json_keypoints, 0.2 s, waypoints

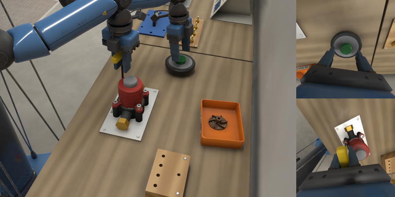R 368 175 148, 0 1 -100, 99 -13 0, 22. L 489 411 72, 15 -3 -99, 22 98 0, 66. Base. Camera 692 -474 711, -25 67 -70, 93 36 2
{"right": {"points": [367.8, 174.6, 268.3, 347.0, 177.9, 148.4, 388.1, 172.6, 148.3]}, "left": {"points": [469.9, 415.4, 190.8, 497.8, 453.4, 72.4, 479.2, 369.4, 72.3]}, "base": [0.0, 0.0, 0.000]}

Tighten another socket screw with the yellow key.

{"right": {"points": [368.4, 175.3, 270.5, 358.6, 175.6, 150.5, 378.5, 174.2, 150.5]}, "left": {"points": [470.8, 415.8, 190.4, 498.4, 453.6, 71.8, 479.8, 369.7, 71.9]}, "base": [0.0, 0.1, 0.000]}
